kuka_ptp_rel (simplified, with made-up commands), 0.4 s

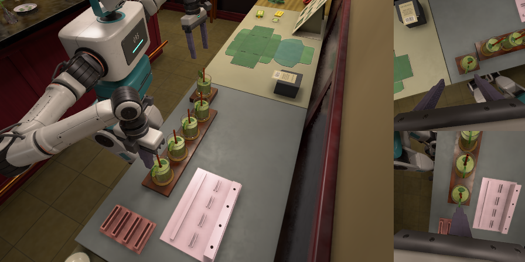R joints 126 91 -108 122 -81 105 -45, 320 -412 171, 0 0 -100, 98 -22 0, 0. L joints 119 56 -92 130 108 -90 54, 354 187 223, 16 -6 -98, -35 -94 0, 92. Torso joints 321. Camera 563 -727 760, -16 62 -77, 97 22 -3

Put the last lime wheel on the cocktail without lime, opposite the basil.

R: PTP_REL {A1 2.48, A2 1.54, A3 5.44, A4 -7.03, A5 0.75, A6 8.51, A7 -7.60}
R: GRIP(40.0)
L: PTP_REL {A1 -0.04, A2 0.10, A3 -0.02, A4 -0.03, A5 -0.03, A6 0.01, A7 -0.12}
